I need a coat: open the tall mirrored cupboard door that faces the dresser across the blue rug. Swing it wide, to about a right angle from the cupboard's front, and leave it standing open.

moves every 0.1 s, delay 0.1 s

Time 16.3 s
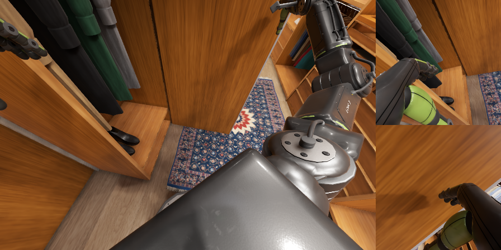C554 R603549435522580557499442582096t515488623i521606624m504606625r488607622l472604602e599554319 L434529292518598513515510402096t515512623i521394624m504394625r487393622l472396602e380514209

R496498489
R493498479
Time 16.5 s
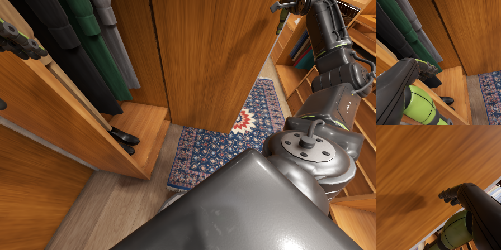C554 R603549435522580557499442582096t515488623i521606624m504606625r488607622l472604602e599554319 L434529292518598513515510402096t515512623i521394624m504394625r487393622l472396602e380514209

R491498470
R488499465500500500500
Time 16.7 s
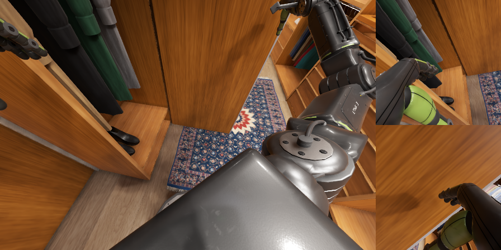C554 R602549431522580557499442582096t515488623i521606624m504606625r488607622l472604602e603552314 L434529292518598513515510402096t515512623i521394624m504394625r487393622l472396602e380514209

R487500465
R488500467500500500500
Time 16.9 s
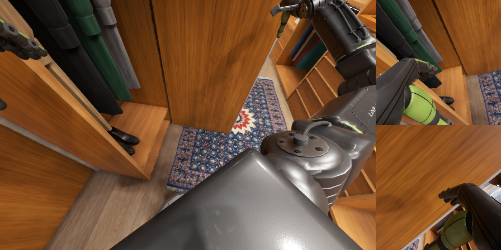C554 R600549424522579557499442582096t515488623i521606624m504606625r488607622l472604602e608547306 L434529292518598513515510402096t515512623i521394624m504394625r487393622l472396602e380514209

R490501472e511489476
R492501479
